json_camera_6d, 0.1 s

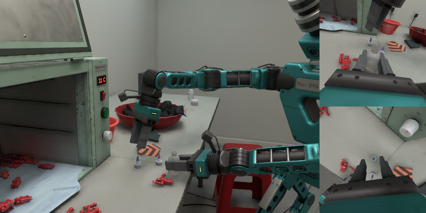R -70 115 877, -26 96 7, -53 -21 82, 40. L 39 175 850, -89 9 45, 43 -20 88, 34. Camera 1150, 1 -97 -23
{"right": {"position": [-0.070, 0.115, 0.877], "rotation": [-0.808, -0.174, -0.563, -0.529, -0.205, 0.823], "gripper": 0.040}, "left": {"position": [0.039, 0.175, 0.850], "rotation": [-0.174, -0.975, -0.139, 0.430, -0.203, 0.880], "gripper": 0.034}}

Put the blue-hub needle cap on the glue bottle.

{"right": {"position": [-0.073, 0.122, 0.877], "rotation": [-0.805, -0.197, -0.560, -0.524, -0.207, 0.826], "gripper": 0.040}, "left": {"position": [0.039, 0.175, 0.850], "rotation": [-0.174, -0.975, -0.140, 0.430, -0.203, 0.880], "gripper": 0.028}}
